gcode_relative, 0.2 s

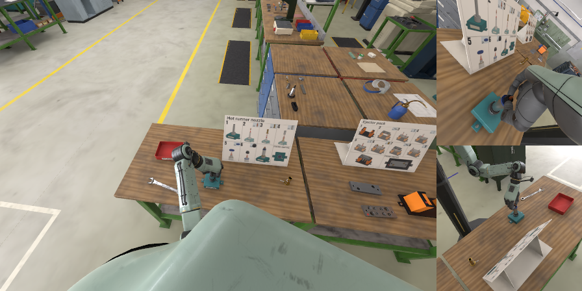R 301 -442 120, 0 0 -100, -81 -58 0, 4, tips 23 39 128, 26 71 130, 8 53 85, -13 49 75. Base. Head -62 52. Camera 66 -68 926, 29 -54 -79, -88 -47 0

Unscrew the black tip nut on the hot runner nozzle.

G91 G1 X-0.5 Y-2.1 Z0.1 A0.2 B0.1 C18.2 S0.0
M100 (thumb) -1.1 -5.3 2.9
M100 (index) -0.9 5.1 3.2
M100 (middle) 0.0 0.0 -1.0
M100 (ring) 0.0 0.0 -1.1
